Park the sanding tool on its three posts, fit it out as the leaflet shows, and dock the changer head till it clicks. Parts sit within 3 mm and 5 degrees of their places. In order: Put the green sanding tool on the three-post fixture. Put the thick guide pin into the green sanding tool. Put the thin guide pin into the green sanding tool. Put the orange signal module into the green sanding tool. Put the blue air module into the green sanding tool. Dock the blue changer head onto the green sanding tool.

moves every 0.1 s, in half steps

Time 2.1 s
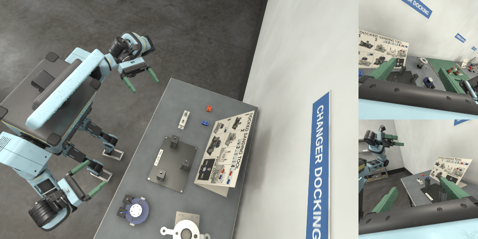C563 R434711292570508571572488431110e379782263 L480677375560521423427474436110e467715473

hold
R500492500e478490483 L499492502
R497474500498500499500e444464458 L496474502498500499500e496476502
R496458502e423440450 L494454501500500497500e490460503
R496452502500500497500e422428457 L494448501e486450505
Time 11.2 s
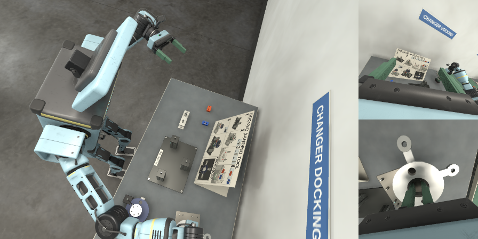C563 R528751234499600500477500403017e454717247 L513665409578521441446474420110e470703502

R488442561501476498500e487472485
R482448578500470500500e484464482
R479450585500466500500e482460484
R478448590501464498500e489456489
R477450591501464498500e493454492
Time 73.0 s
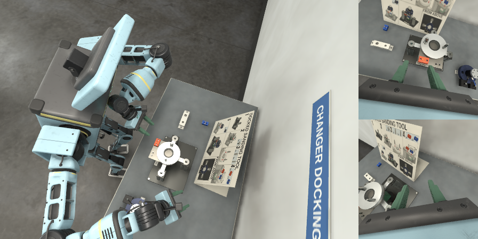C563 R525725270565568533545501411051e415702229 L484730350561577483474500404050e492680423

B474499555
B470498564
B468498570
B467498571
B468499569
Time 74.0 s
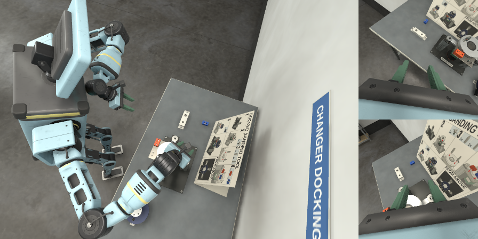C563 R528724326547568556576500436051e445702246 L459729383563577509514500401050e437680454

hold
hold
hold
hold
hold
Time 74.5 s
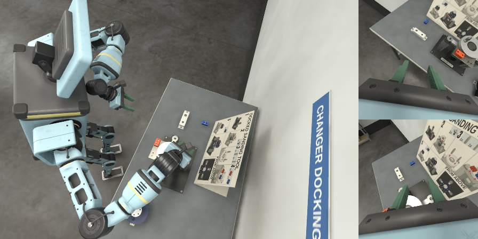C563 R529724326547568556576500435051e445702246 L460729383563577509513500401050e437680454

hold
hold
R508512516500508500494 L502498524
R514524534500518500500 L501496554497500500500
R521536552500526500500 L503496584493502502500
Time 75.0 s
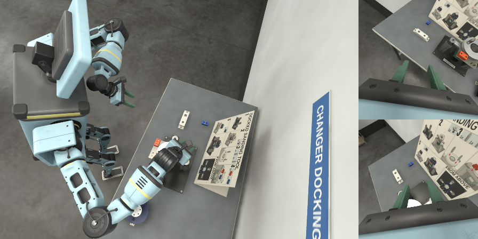C563 R531728330552569551570501429045e448703248 L460729390563577508513499401050e436680460

R528544562500532500500 L505496601492502504500
R530550569499534502500 L505496608492502507500
R528550568499536502500 L505494608492502507500e422518622
R531548565500536500500 L503492606492502504500e411518613
R531548565500536500500 L503494606492500504500e404522603
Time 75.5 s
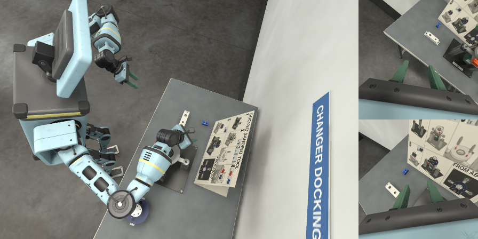C563 R540741348565569532544500410045e464708262 L461728420559581500511492401050e417686493

R528552565499536502500 L505496608495500503500e400524589
R529550566500538500500 L506492606496500502500
R529554566500538500500 L505494608498500499500
R528554568499536502500 L503498609
R528552568499536502500e538524611 L505496611501498496500
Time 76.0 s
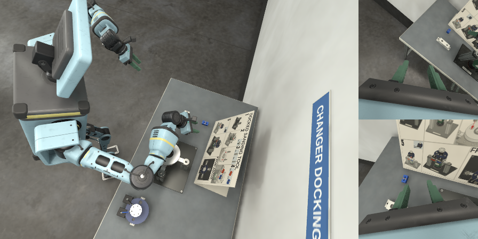C563 R547753365571570510514501401045e478716287 L462726446559581498511489401050e390693513

R527554567500536500500 L506496609502498494500
R528552568500536500500 L503496609505496494500e412512522
R528552568499536502500 L505494611507496491500e414510516
R526548564499534502500 L505496611509496489500e420514511
R522546556500530500500 L504498612509496489500e427514506
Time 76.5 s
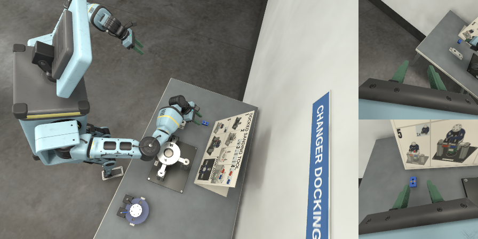C563 R555767383569571486481500402045e482723321 L463725477564577503513493401050e366697519

R517538544500522500500e488506597 L504498612509496489500
R512524530500514500500e489492573 L503494609509496489500
R507510513500508500500e494492541 L502496601509496489500
R502504504 L503496591507496491500
L503498571505496494500
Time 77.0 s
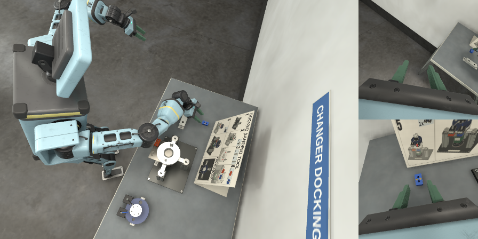C563 R557773390567571478468500405045e480723337 L463724507571569511516499401050e351700519

L502498550504498495500
L502500527
L501500508
hold
hold
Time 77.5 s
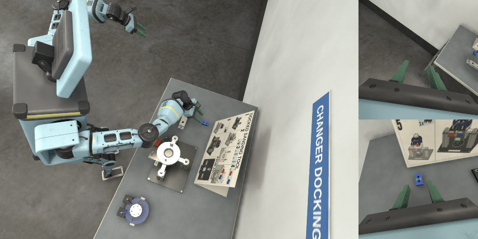C563 R557773390567571478469500405045e480723337 L463724512572568512517500401050e349700519

hold
hold
R504508498
R511518496
R515528494500502500500
R518534494
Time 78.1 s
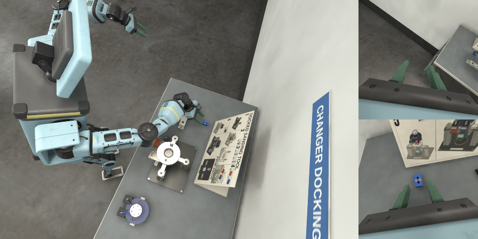C563 R560777389567571477468500405045e479724339 L463724512572568512517500401050e349700519

R518536494
R516534492e496504522
R512528494
R510516497500500500460
R504510498499500502460
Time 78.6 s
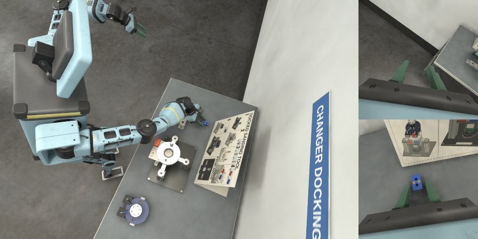C563 R563784388567571477468500405029e477726344 L463724512572568512517500401050e349701519

R502504501500500500464
hold
L500500500
hold
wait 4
R500478500
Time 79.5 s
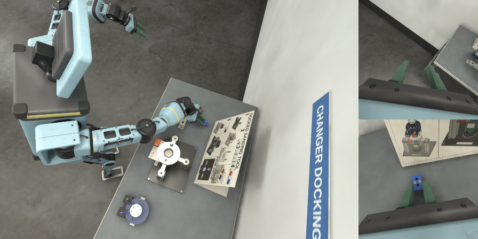C563 R563784388567571477468500405023e476727345 L463724512572568512517500401050e349701519

R497454498500498500500
R490438487500492500500
R479442478502484501500
R473444473502480501500
R465440467500474500500
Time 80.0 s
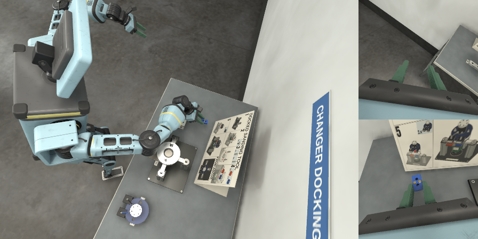C563 R559770384569571484478500403023e483719327 L463724512572568512517500401050e349701519

R457434461500470500500
R450430456499466502500
R447428454499464502500
R447428451500462500500
R444430451502462501500e474460391
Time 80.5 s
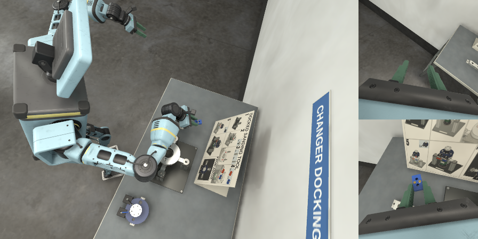C563 R545750371571570509513500401023e482710296 L463724512572568512517500401050e349701519

R443436450502462501500e464462393
R441442449499462502500
R438448446500462500500
R436456445500462500500
R433464443502462501500
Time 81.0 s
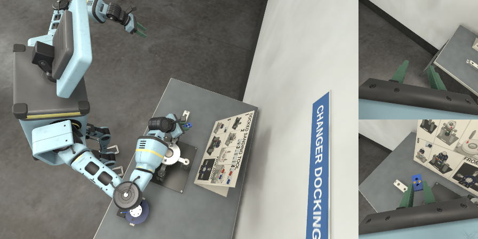C563 R528736357563570532546500411023e469703268 L463724512572568512517500401050e349700519

R432472441502462501500
R430480437500462500500
R428486436500462500500
R425492436500462500500
R424500435500462500500
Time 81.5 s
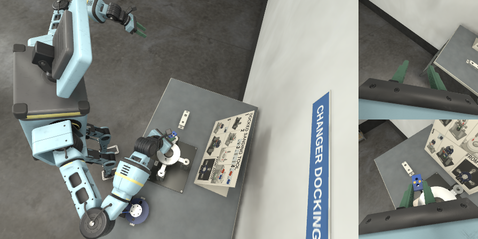C563 R510733342550571550571499430023e446702246 L463724512572568512517500401050e349700519

R425508434502462501500
R426514432500462503500
R431522436500464500500e403506468
R436530445500468500500e416510478
R452534457500474500500e435508485
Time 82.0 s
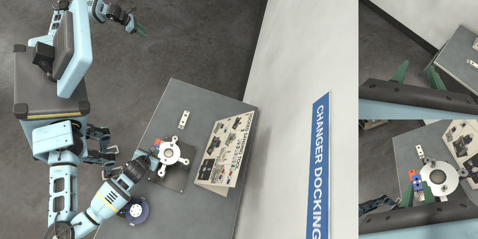C563 R491738325530571564590500457023e419703235 L463725512572568512517500401050e349701519

R468532470500482500500e458504492
R484524485500490503500 Le497494500
hold
hold
R500502500
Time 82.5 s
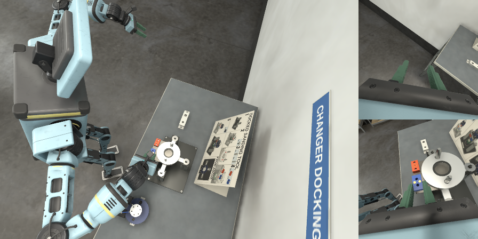C563 R486743321524571566594501466023e414703235 L463724512572568512517500401050e349700519

hold
R498502499
R500508500
R500510500
R499510502
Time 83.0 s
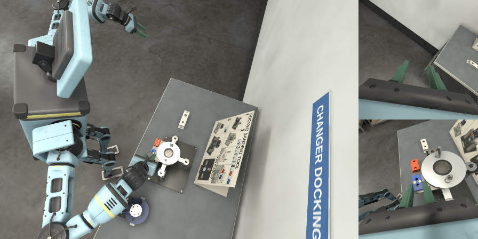C563 R486744321524571566594501465023e414703235 L463724512572568512517500401050e349700519

R499510502
R499510502
R500510500500502500500
R500510500
R500510500
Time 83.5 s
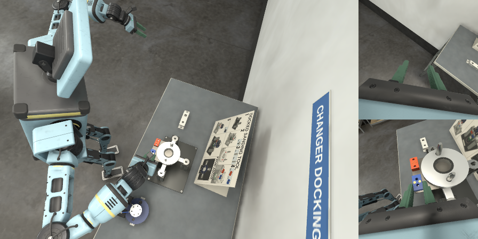C563 R486747321525571566594501465023e414703235 L463724512572568512517500401050e349700519

R500510500
R500510500
R500510500
hold
R500500500
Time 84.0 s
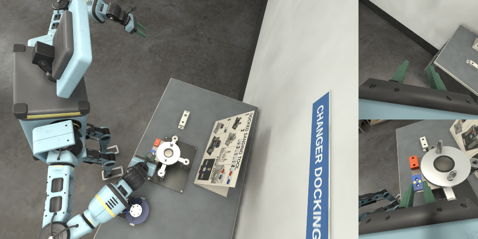C563 R486749321525571566594500465023e414702235 L463724512572568512517500401050e349700519

hold
R500500500
hold
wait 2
R500500500500500500510
R500500500500500500506
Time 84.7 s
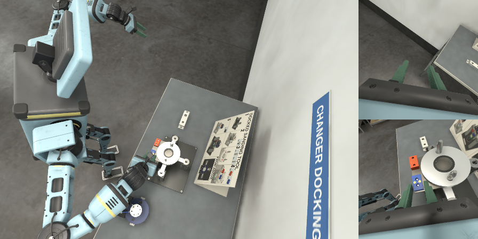C563 R486748321525571566594500465029e414702235 L463724512572568512517500401050e349700519

hold
hold
R498492496
R495474486
R489450479
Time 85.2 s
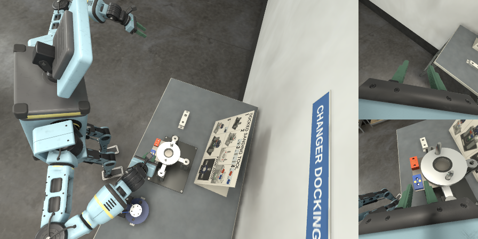C563 R486746320525571566594501465029e412702234 L463724512572568512517500401050e349700519

R477428477
R471422482
R473440492
R481464498
R492484501e497508500
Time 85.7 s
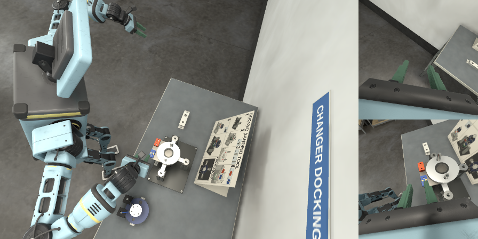C563 R479729316525571566594500465029e404702234 L463724512572568512517500401050e349700519

R499496502500500500500
hold
hold
B500500498
B500500489
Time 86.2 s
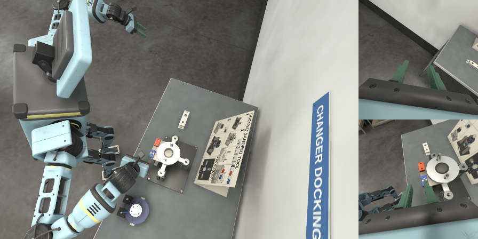C563 R478729316525571566593500464029e404703234 L464724511572568512516500401050e349700519

B499499476
B499498461
B499498449
B499498439
B499497432
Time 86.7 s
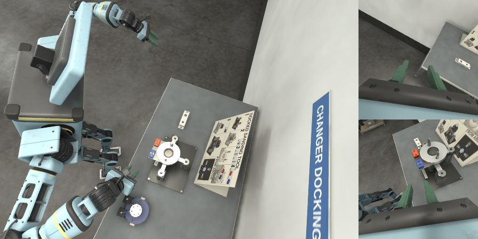C563 R466729296537571561585500448029e382703229 L487724491573568499498500400050e372700519

B499497427
B498497426
B498497429
B498497434
B499498442
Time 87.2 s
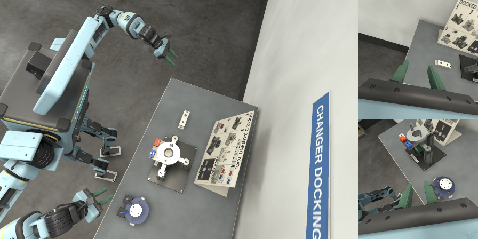C563 R443729272551571549569500428029e343703229 L513724454570568480472500404050e410700511

B499499452
B500499465
B500499479
hold
hold
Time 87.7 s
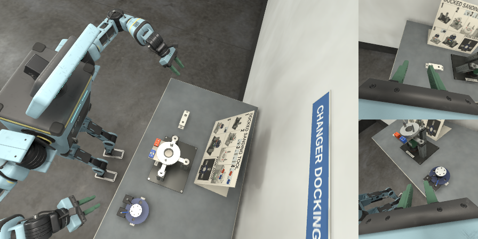C563 R433729265555571544562500422029e327703232 L520724440568568474464500407050e426700505

hold
hold
hold
R514500498500508500540
R530500498500518503540
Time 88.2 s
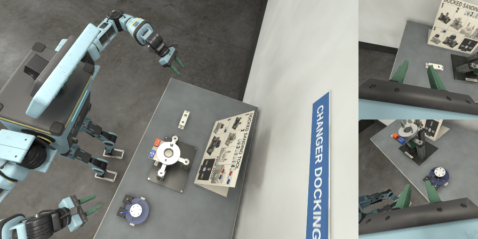C563 R434729265556571543560500420038e328703232 L520724441568568474464500407050e426700505

R545500497499526504540
R558502497499532504531
R561502497500534503500
R559502496500536503500
R555506495499536504500
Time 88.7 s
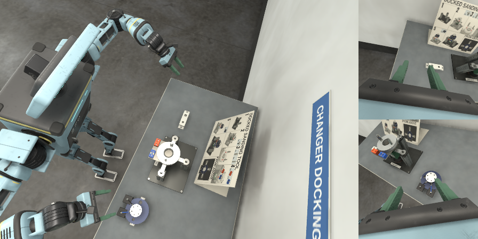C563 R449730264563573525535502406083e341700226 L520724441568568474464500407050e426700505

R551512494499536504500
R545522494499536504500
R536530496499536504500
R528540497499536504500
R522546494499536504500
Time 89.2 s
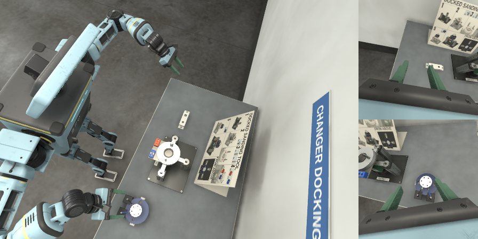C563 R461738262564576501498502400083e358702222 L520724441568568474464500407050e426700505

R518552494499536504500
R515556494499536504500
R514560495499536504500
R511560496499536504500
R508556496499534504500e553514503
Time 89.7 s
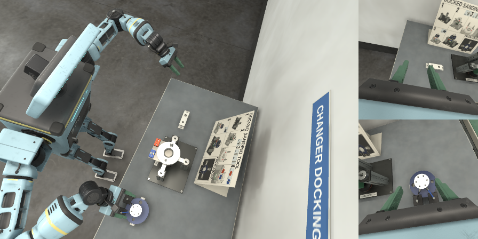C563 R465753261558579479465501406083e372707222 L520724441568568474464500407050e426700505

R507552495500530503500
R505540497500522503500
R501530498500516503500
R501516498
hold
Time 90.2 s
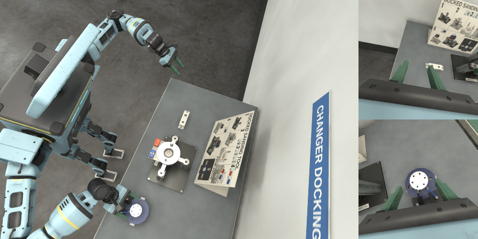C563 R466761260553580471451500413083e381710223 L520724441568568474464500407050e426700505

hold
hold
R505508497500502500500
R511516493
R516526490
R520530488
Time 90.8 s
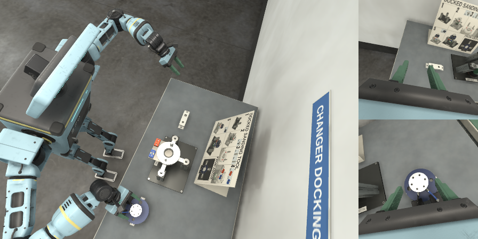C563 R468764258553580470450500413083e382711224 L520724441568568474464500407050e426700505

R521534486500502500500
R518534486
R515526491
R509516495500500500460
R505508497500500500460
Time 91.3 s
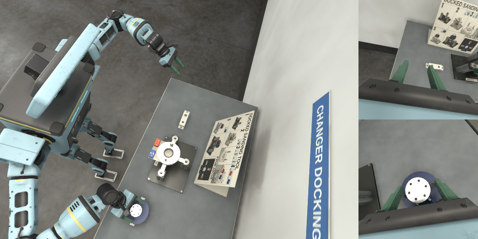C563 R473772255552580470449500414076e385714224 L520724441568568474464500407050e426700505

R501504498500500500460
R500502500500500500460
R498502499500500500490
R498502499500500500490
R498502499500500500490
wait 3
R498494499
R498482499
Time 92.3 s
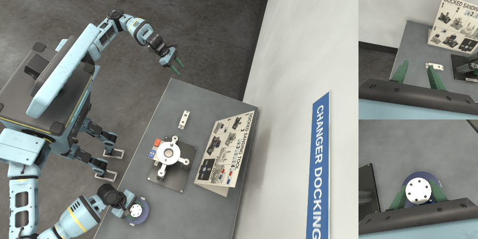C563 R473772255552580470449500414055e385714224 L520725441568568474464500407050e426700505

R501464498
R504446501
R506436512
R512426524
R522422540e544478509
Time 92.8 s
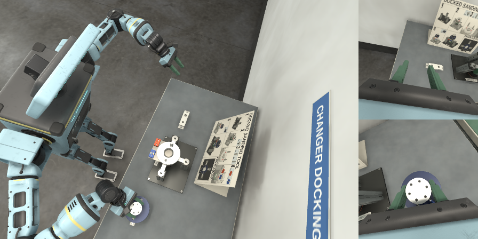C563 R475758258552580470449500414055e386711224 L520724440568568474464500407050e426700505

R528424552
R533426559
R533426559
R531428557
R531428557
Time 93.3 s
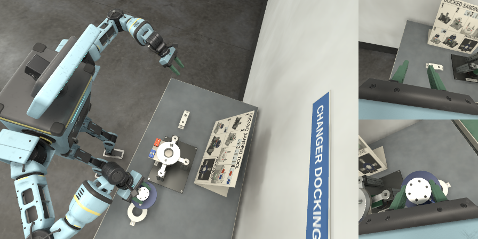C563 R483740273552580470449500414055e403706230 L520724441568568474464500407050e426700505

R533430559
R533430559e563468539
R533432559e563462546
R533432561498500499500e558462546
R534438564e561466555
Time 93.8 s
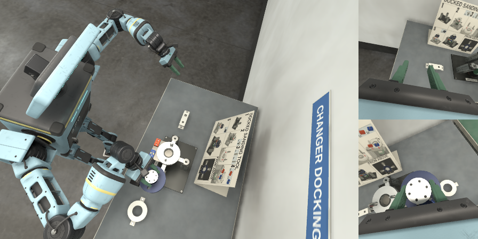C563 R492722290552580470450500414055e421698241 L520724441568568474464500407050e426700505

R535442566e557468557
R537450572e550456559
R538462575e546452564
R540480579e545468569
R539502576500498500500e544492567
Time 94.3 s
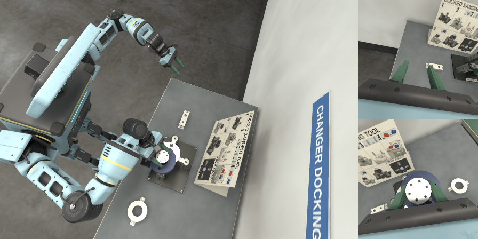C563 R503714309552580470450500414055e435688259 L520724441568568474464500407050e426700505

R535518568e536502558
R528528555e531510552
R519528540e522512537
R512526530e515512527
R507518521e508508516
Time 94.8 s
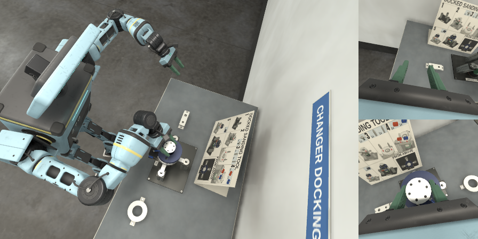C563 R510722321552580470450500413055e442691271 L520724441568568474464500407050e426700505

R503508512e506504512
R499502507e502502504
hold
hold
hold
R497496500
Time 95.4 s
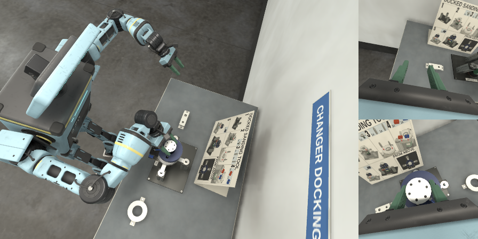C563 R510723323552580470450500413055e443692273 L520724441568568474464500407050e426700505

R496500499502500504500
R493504499504502508500
R491504498504502508500
R492504501502500507500
R494504501502500504500
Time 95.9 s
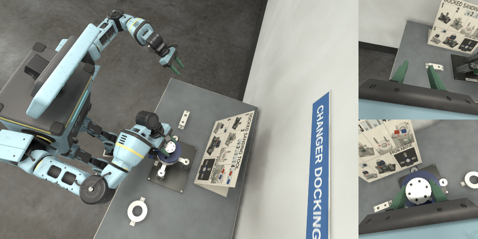C563 R509725322548583472450500414055e443693272 L520724441568568474464500407050e426700505

R496506502
R496506502
R497506500
R497506500
R497506500
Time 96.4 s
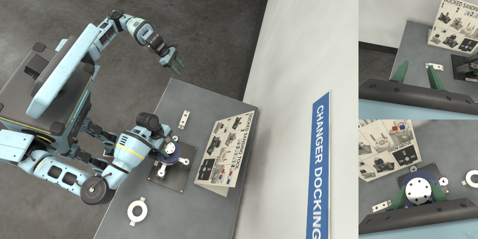C563 R509728322547584472450500414055e443695272 L520724441568568474464500407050e426700505

R496504502
R497504500
R497506500
R497506500
R496506502
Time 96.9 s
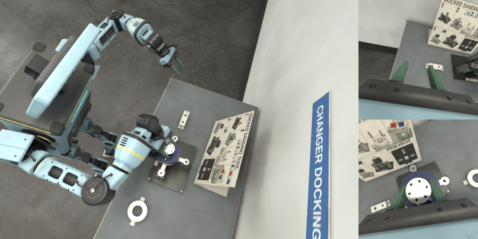C563 R509732322547584472450500414055e443697271 L520724441568568474464500407050e426700505

R497506500
R497508500
R497506500
R496504499
R496508499
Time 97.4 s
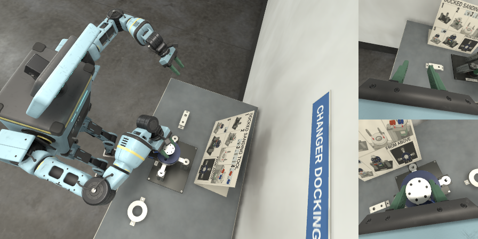C563 R509734323548583472450500414055e443698272 L520724441568568474464500407050e426700505

R497494500
hold
hold
hold
hold
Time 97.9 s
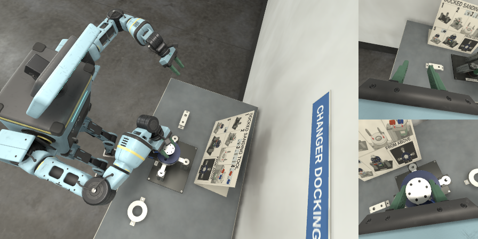C563 R509734323547584472450500414055e443698272 L520725441568568474464500407050e426700505

hold
R498504499
R498512499
R498520499
R498526499
R498532499
